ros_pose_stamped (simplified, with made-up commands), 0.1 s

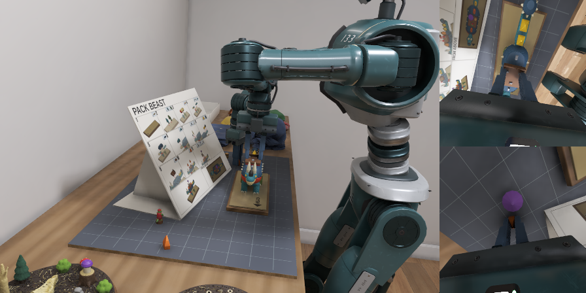R 393 -243 23, 0 0 -100, 33 95 0, 11. L 326 1 127, 1 0 -100, -100 -1 -1, 28. Base. Camera 281 1112 461, 12 -95 -28, -99 -15 7
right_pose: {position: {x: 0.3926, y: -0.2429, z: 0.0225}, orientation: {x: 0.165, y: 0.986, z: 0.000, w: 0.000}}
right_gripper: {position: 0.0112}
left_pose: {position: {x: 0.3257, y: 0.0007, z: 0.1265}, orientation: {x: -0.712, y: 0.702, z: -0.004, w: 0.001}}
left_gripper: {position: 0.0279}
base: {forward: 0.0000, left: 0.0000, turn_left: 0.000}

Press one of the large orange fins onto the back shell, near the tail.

right_pose: {position: {x: 0.3922, y: -0.2428, z: 0.0224}, orientation: {x: 0.165, y: 0.986, z: 0.000, w: 0.001}}
right_gripper: {position: 0.0000}
left_pose: {position: {x: 0.3257, y: 0.0007, z: 0.1245}, orientation: {x: -0.712, y: 0.702, z: -0.005, w: 0.001}}
left_gripper: {position: 0.0329}
base: {forward: 0.0000, left: 0.0002, turn_left: 0.000}
